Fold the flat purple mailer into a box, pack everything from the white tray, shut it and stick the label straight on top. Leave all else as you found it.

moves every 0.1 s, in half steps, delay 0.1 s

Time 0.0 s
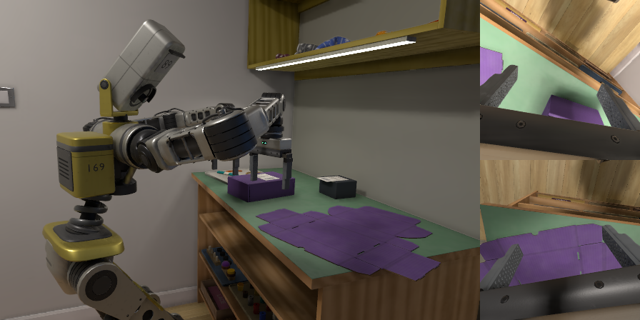C510 R523556482500600500432500573110e499515415 L488564558500600500432500573110e431522600

hold
R500494500 L500494500
R500480500e500482500 L500480500e500482500
R500464500e500464500 L500464500e500464500
R500456500e500456500 L500456500e500456500
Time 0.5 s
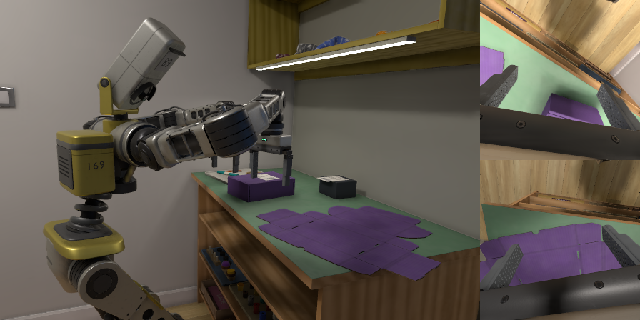C510 R523552482500600500432500573110e499514415 L488560558500600500432500573110e431520600

R500458500e500458500 L500458500e500458500
R500464500e500462500 L500464500e500462500
R500480500e500476500 L500480500e500476500
hold
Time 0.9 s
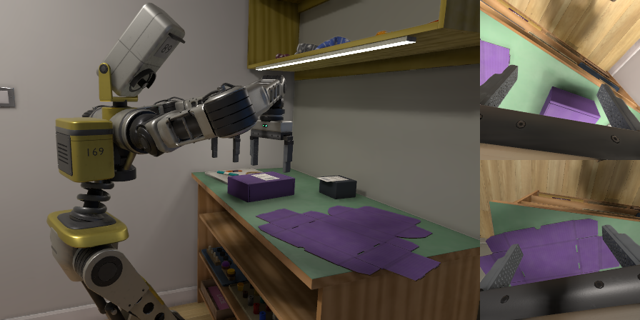C510 R523544481500600500432500573110e499504415 L488552558500600500432500573110e431511600

hold
hold
hold
hold
B500500496
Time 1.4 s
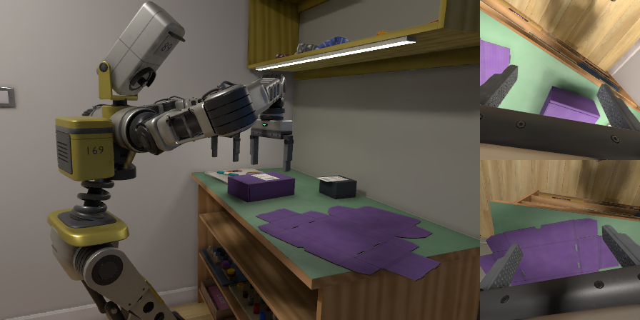C510 R523544482500600500432500573110e499504415 L488552558500600500432500573110e431510600

B500500489
B500500482
B500500476
L500500498 B500500469
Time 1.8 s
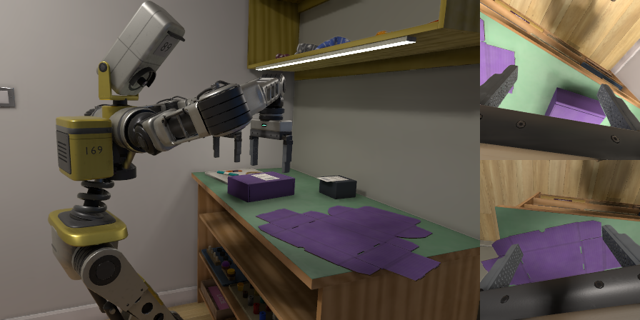C510 R522544477500600500435500576110e496504412 L490552555500600500435500576110e434510599

B500500463
R500500498 B500500457
B500500451
B500500445
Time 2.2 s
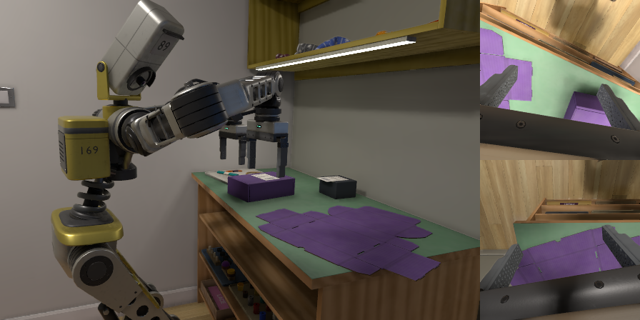C510 R518544462500600500445500583110e485504403 L496552544500600500445500583110e445510595

R498500498 B500500440
L500500498 B500500436
B500500432
B500500428
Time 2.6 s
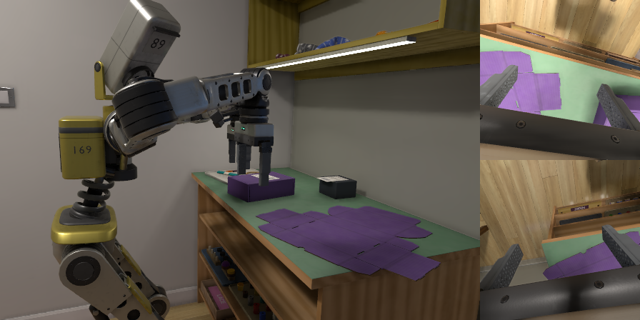C510 R508544441500600500462500592110e465504389 L502552525500600500462500592110e461510586

B500500425
B500500422
B500500420
B500500419
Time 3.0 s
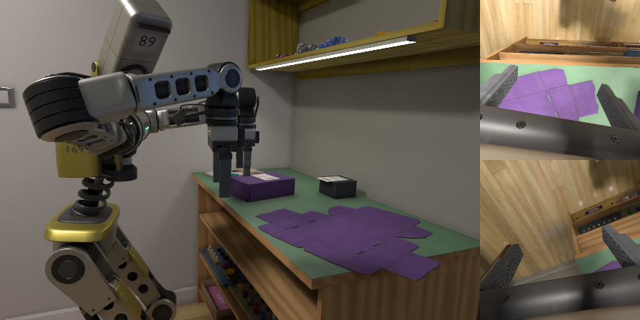C510 R491544418500600500484500599110e437504378 L505552501500600500485500599110e479510570

B500500419
B500500418
B500500418
B500500419
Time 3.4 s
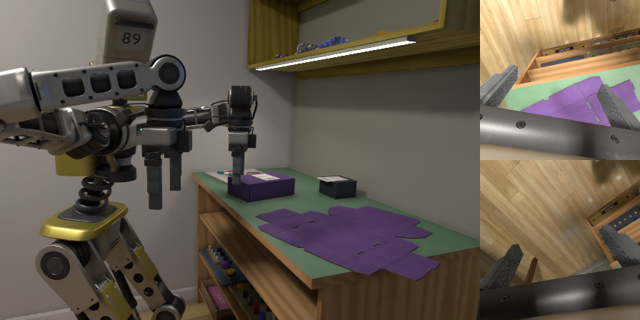C510 R467544399500600500510500600110e405504374 L501552476500600500510500599110e494510549

B500500421
B500500423
B500500425
B500500429
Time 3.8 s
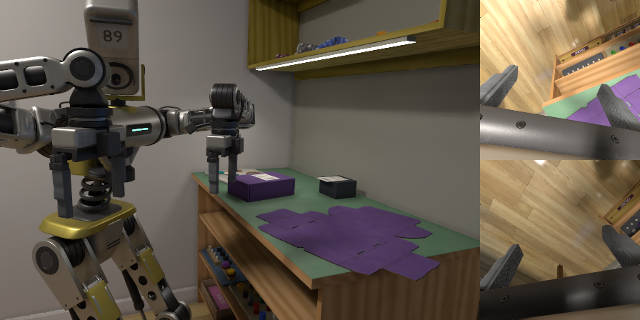C510 R440544387500600500534500594110e373504377 L492552453500600500534500594110e502510526

B500500433
B500500437
B500500441
B500500446
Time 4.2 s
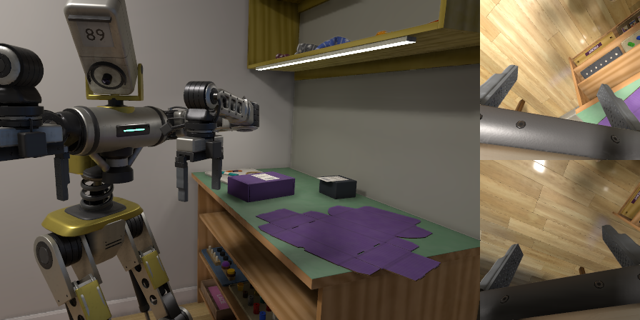C510 R415544382500600500552500585110e348504387 L480552436500600500552500585110e505510504

B500500452
B500500458
R502500500 L502500500 B500500464
B500500470
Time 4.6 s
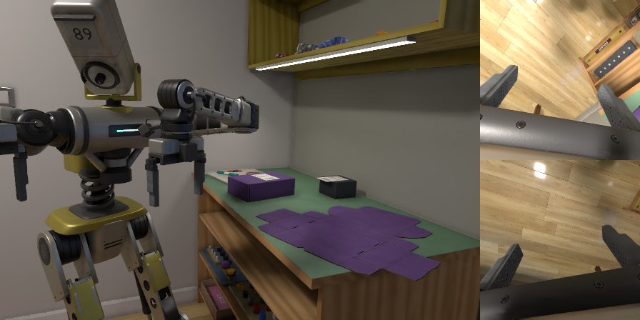C510 R398544381500600500564500577110e331504397 L469552426500600500564500577110e504510489

B500500476
B500500483
R502500500 L502500502 B500500491
B502500497
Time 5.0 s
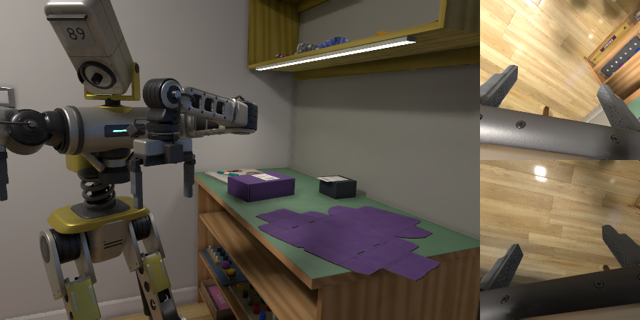C510 R390544382500600500569500572110e323504402 L464552422500600500569500572110e503510481

B511500500
B525500500
B539500500
B549500500
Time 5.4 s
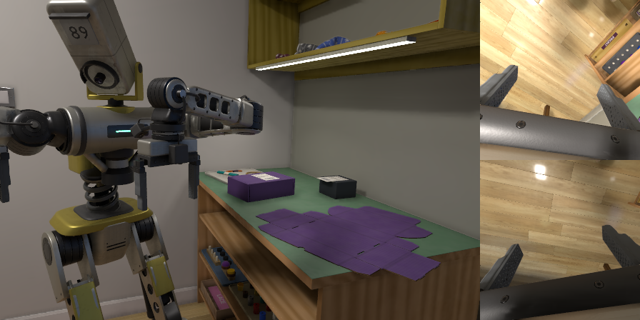C510 R395543377500600500569500572110e326504399 L469552417500600500569500572110e507510478

B555500500
B556500500
B552500500
B542500499
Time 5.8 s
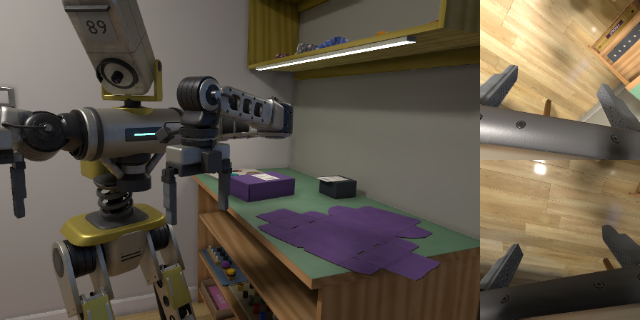C510 R413544360500600500569500572110e343504383 L487552400500600500569500572110e524510461

B530500499
B515500500
R498498502 B503500503
B498500508
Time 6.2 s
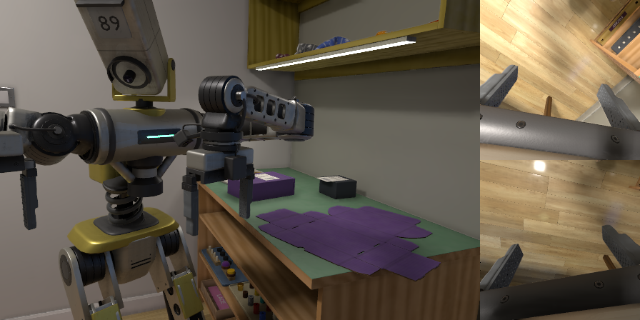C510 R421544352500600500569500572110e353504373 L496552392500600500569500572110e534510451

B498500516
B500500524
B501500532
R502500500 B501500540
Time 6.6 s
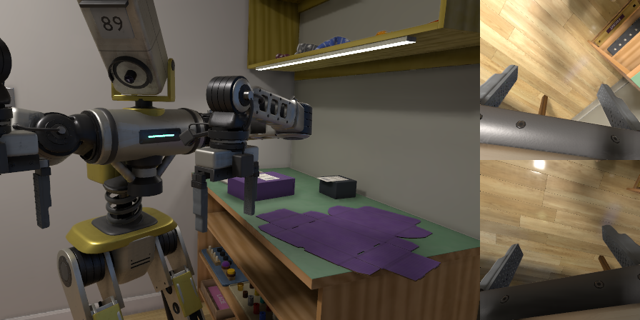C510 R427544352500600500565500576110e358504370 L499552396500600500565500576110e534510456

L502500500 B500500547
B500500553
B500500558
R502500500 B500500564
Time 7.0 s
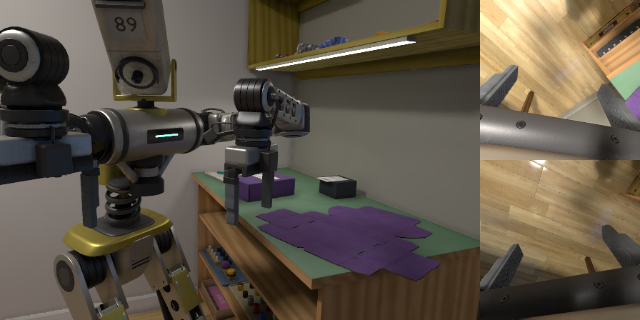C510 R446544353500600500553500585110e373504360 L511552407500600500553500585110e536510471

B500500569
B500500572
B500500575
L500500502 B500500578
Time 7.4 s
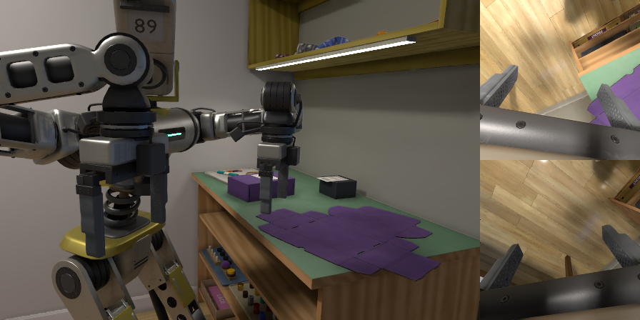C510 R472544358500600500533500594110e398503350 L523552425500600500533500594110e534510492

R502500500 B500500580
B500500581
B500500580
B500500579
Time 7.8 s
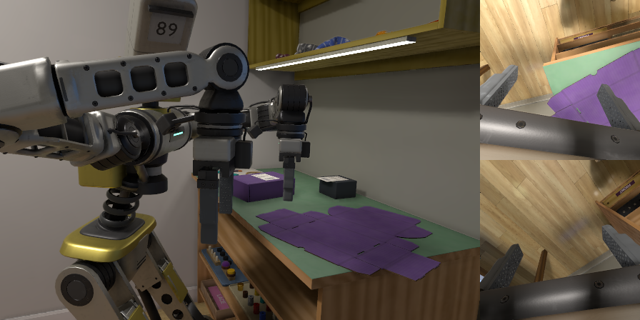C510 R500544371500600500509500600110e430503345 L532552449500600500509500600110e527510516

B500500578
B500500576
B500500572
B500500568
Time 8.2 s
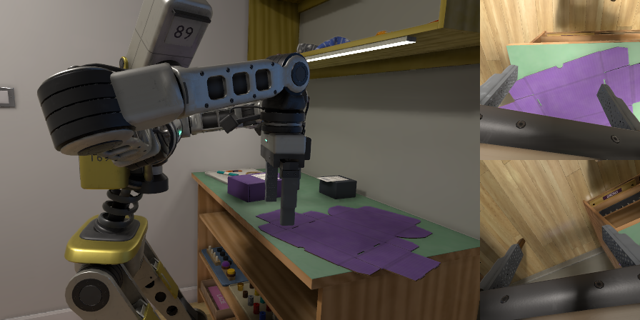C510 R522544390500600500485500599110e461503347 L535552473500600500485500599110e513510537

B500500563
B500500558
L500500498 B500500552
R498500498 B500500546
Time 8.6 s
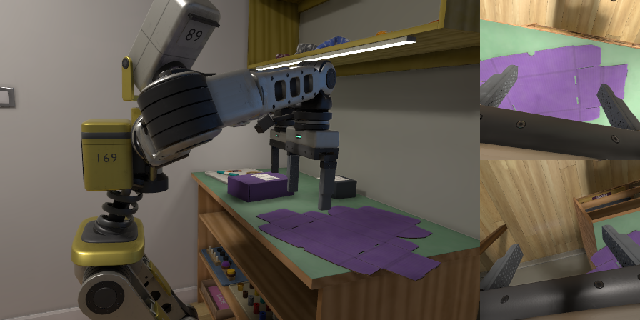C510 R536544408500600500466500594110e486503355 L533552492500600500466500594110e499510552

B500500539
B500500532
B500500524
B500500516
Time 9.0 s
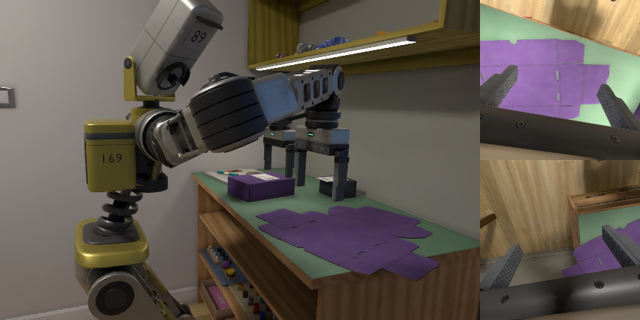C510 R543544420500600500455500590110e500504362 L531552503500600500456500590110e489510559

R498500498 L500500498 B500500508
hold
hold
hold
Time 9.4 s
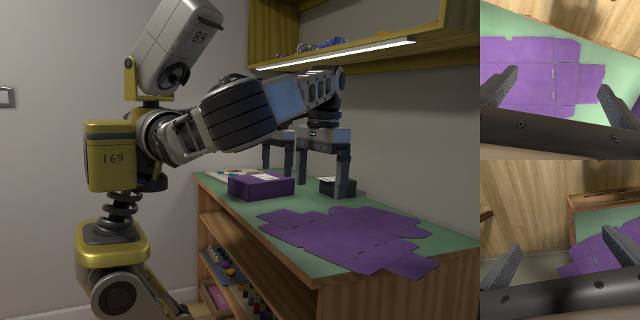C510 R544544422500600500454500589110e503504364 L530552505500600500454500589110e486510560

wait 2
R504502501502502500500
R514506503506504499500
R526510505513506498500
R539516510517510497500e511532498
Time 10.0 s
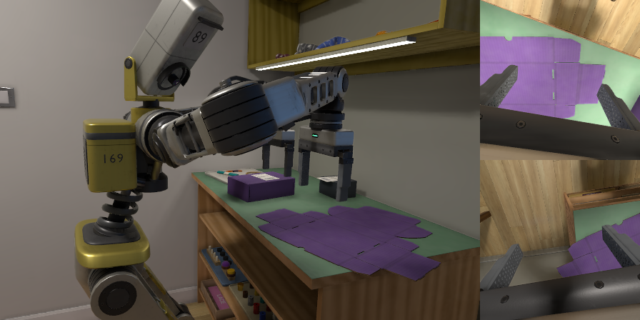C510 R546545422500600503455497589110e503505364 L530552505500600500454500589110e486510560

R551522512521514498500e518542501
R562530516525516499500e522548504
R573538520527516497500e527552507
R583546526525516497500e531558516
